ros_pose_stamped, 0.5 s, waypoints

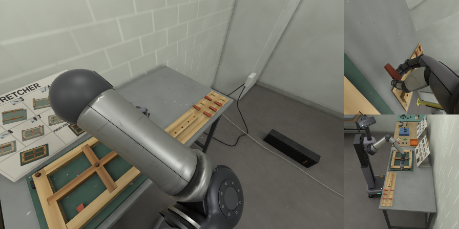R 446 -335 69, -24 4 -97, -12 -99 -1, 16, tips 13 25 104, 20 53 105, 6 54 105, -8 36 47. Base. Head -56 48. Camera 95 -67 589, 37 -55 -74, -83 -56 0
pose: {position: {x: 0.4458, y: -0.3353, z: 0.0695}, orientation: {x: -0.990, y: 0.060, z: 0.124, w: 0.014}}
gripper: {position: 0.0163}
thumb: {thumb_x: 0.0129, thumb_y: 0.0247, thumb_z: 0.1043}
index: {index_x: 0.0196, index_y: 0.0533, index_z: 0.1052}
middle: {middle_x: 0.0056, middle_y: 0.0537, middle_z: 0.1051}
ring: {ring_x: -0.0082, ring_y: 0.0358, ring_z: 0.0473}
base: {forward: 0.0000, left: 0.0000, turn_left: 0.000}
head: {pan: -0.981, tilt: 0.839}

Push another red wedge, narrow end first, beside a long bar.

pose: {position: {x: 0.5125, y: -0.2060, z: 0.0624}, orientation: {x: -0.984, y: 0.047, z: 0.170, w: 0.021}}
gripper: {position: 0.0015}
thumb: {thumb_x: 0.0131, thumb_y: 0.0327, thumb_z: 0.1023}
index: {index_x: 0.0191, index_y: 0.0500, index_z: 0.1044}
middle: {middle_x: 0.0054, middle_y: 0.0501, middle_z: 0.1036}
base: {forward: -0.0001, left: 0.0000, turn_left: 0.000}
